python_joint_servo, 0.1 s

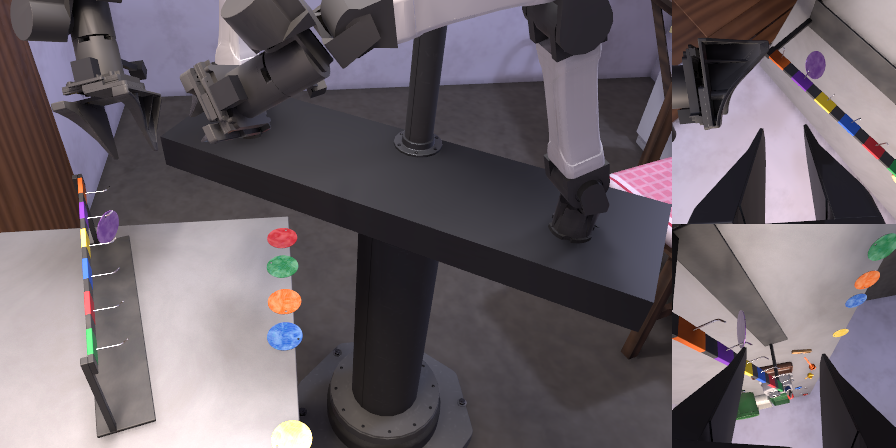R joints -13 -9 114 54 57 -30, 348 -293 987, 42 45 -78, -44 86 26, 60. L joints 48 20 81 25 73 48, 354 -148 1071, 31 -78 -55, 29 62 -73, 32. Camera 859 308 1480, -67 -35 -66, -47 88 1
right.servo_j([-0.235, -0.158, 1.993, 0.935, 1.001, -0.518])
right.gripper.move(0.060)
left.servo_j([0.838, 0.341, 1.407, 0.433, 1.272, 0.846])
left.gripper.move(0.032)

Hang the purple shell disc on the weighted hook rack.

right.servo_j([-0.218, -0.212, 2.019, 0.951, 0.993, -0.503])
